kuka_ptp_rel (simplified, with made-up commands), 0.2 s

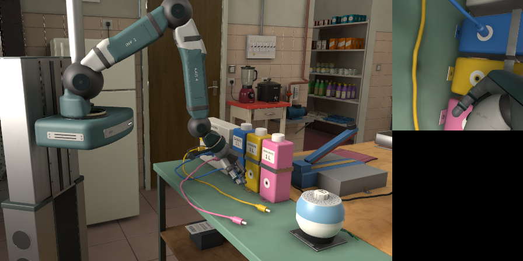R joints -23 48 126 -37 -67, 523 171 73, 57 -36 -74, 30 93 -22, 16, tips 15 25 124, 15 69 125, 7 43 74. Torso joints 787. Base. Camera 605 -914 488, -21 95 -22, 98 22 1

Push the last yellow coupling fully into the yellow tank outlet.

PTP_REL {A1 3.33, A2 2.92, A3 -2.34, A4 -3.75, A5 6.49}
GRIP(16.3)
